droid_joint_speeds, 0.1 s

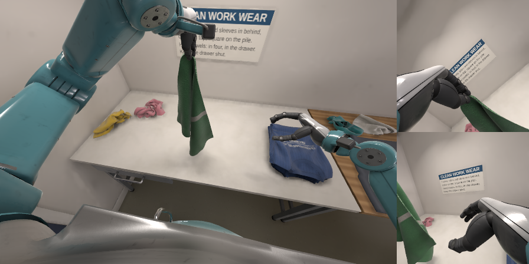R joints 7 46 -4 118 76 -44 32, 458 -203 1176, 14 81 -57, 98 -2 21, 60, tips 15 9 124, 21 84 126, 4 84 125. L joints 85 27 -53 118 35 -106 61, 504 108 1386, 42 0 -91, -91 1 -42, 0, tips 13 -39 124, 22 -50 126, 5 -48 124. Torso joints 477. Base. Head 10 50. Camera 100 13 1530, 63 11 -77, 18 -98 0

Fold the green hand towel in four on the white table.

[0.00, 0.00, 0.00, 0.00, 0.00, 0.00, 0.00, 0.38, 0.000, 0.000, 0.000, 0.000, 0.000, 0.000, 0.000, 0.000, 0.000, 0.00, 0.00, 0.00, 0.00, 0.00, 0.00, 0.00, 1.00, 0.000, 0.000, 0.000, 0.000, 0.000, 0.000, 0.000, 0.000, 0.000, 0.000, 0.000, 0.000, 0.00, 0.00, 0.00]
